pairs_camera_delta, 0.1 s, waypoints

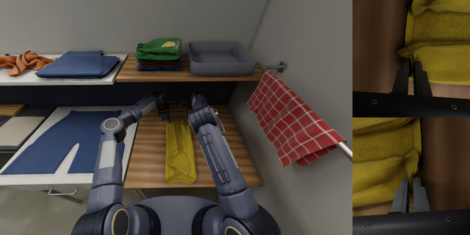R 75 31 910, -25 66 71, 0 -73 68, 6. L -51 27 914, 25 65 71, 1 74 -68, 7. Base. Head 0 47. Camera 1467, 0 -68 -73

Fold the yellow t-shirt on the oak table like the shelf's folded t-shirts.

R: position x=+0 y=+3 z=+2 rotation rx=-0.1 ry=+0.7 rz=+0.2 grip=+1 | L: position x=+0 y=+2 z=+1 rotation rx=+0.0 ry=-0.6 rz=+0.2 grip=+1 | base forward=+0 left=+0 turn_left=+0.0 | head pan=+0.2 tilt=+0.0
